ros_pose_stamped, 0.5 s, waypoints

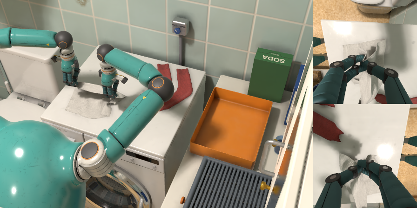R 487 -78 950, 0 0 -100, -100 0 0, 0, tips 0 -12 142, 12 -8 141, -12 -1 145. L 501 117 954, 0 -1 -100, 100 -1 0, 0, tips 0 1 140, 12 -8 145, -12 -1 141. Base. Camera -564 -744 2181, 63 28 -72, 37 -93 -3
right_pose: {position: {x: 0.4873, y: -0.0783, z: 0.9499}, orientation: {x: 0.706, y: -0.708, z: -0.001, w: 0.002}}
right_gripper: {position: 0.0000}
right_thumb: {thumb_x: 0.0000, thumb_y: -0.0121, thumb_z: 0.1424}
right_index: {index_x: 0.0115, index_y: -0.0081, index_z: 0.1408}
right_middle: {middle_x: -0.0115, middle_y: -0.0014, middle_z: 0.1454}
left_pose: {position: {x: 0.5010, y: 0.1170, z: 0.9541}, orientation: {x: 0.712, y: 0.702, z: -0.001, w: 0.003}}
left_gripper: {position: 0.0000}
left_thumb: {thumb_x: 0.0000, thumb_y: 0.0005, thumb_z: 0.1403}
left_index: {index_x: 0.0115, index_y: -0.0083, index_z: 0.1445}
left_middle: {middle_x: -0.0115, middle_y: -0.0007, middle_z: 0.1414}
base: {forward: 0.0000, left: 0.0000, turn_left: 0.000}

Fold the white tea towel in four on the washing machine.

right_pose: {position: {x: 0.4881, y: -0.0784, z: 0.9511}, orientation: {x: 0.706, y: -0.708, z: 0.000, w: 0.002}}
right_thumb: {thumb_x: 0.0000, thumb_y: 0.0103, thumb_z: 0.1294}
right_index: {index_x: 0.0115, index_y: -0.0189, index_z: 0.1337}
right_middle: {middle_x: -0.0115, middle_y: -0.0234, middle_z: 0.1323}
left_pose: {position: {x: 0.5012, y: 0.1173, z: 0.9553}, orientation: {x: 0.712, y: 0.702, z: 0.001, w: 0.003}}
left_thumb: {thumb_x: 0.0000, thumb_y: -0.0165, thumb_z: 0.1288}
left_index: {index_x: 0.0115, index_y: 0.0113, index_z: 0.1350}
left_middle: {middle_x: -0.0115, middle_y: 0.0092, middle_z: 0.1361}
base: {forward: -0.0001, left: 0.0001, turn_left: 0.000}
